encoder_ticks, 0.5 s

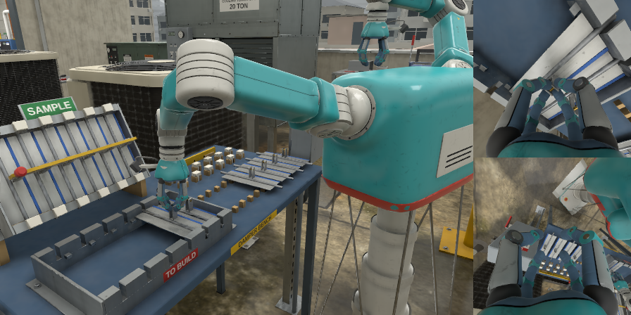R joints 134 74 -81 120 -40 97 166, 270 -197 396, 1 0 -100, 0 100 0, 40, tips 0 -27 123, 26 0 123, 0 26 123, -26 0 123. L joints 61 113 -84 118 -86 66 40, 286 552 80, -5 10 -99, 94 35 -1, 13, tips 0 13 122, 9 0 121, 0 -13 122, -10 0 121. Torso joints 442. Base. Camera -448 859 488, 77 -54 -34, -57 -82 -1
3571,2896,1123,3410,1588,3151,3937,40,0,-27,123,26,0,123,0,26,123,-26,0,123,2746,3335,1092,3392,1069,2798,2498,13,0,13,122,9,0,121,0,-13,122,-10,0,121,442,0,0,2048

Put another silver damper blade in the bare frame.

3571,2896,1123,3410,1588,3151,3937,40,0,-27,123,27,0,123,0,27,123,-27,0,123,2741,3331,1090,3390,1064,2791,2501,0,0,7,120,6,-1,120,0,-4,118,-8,0,120,442,0,0,2048
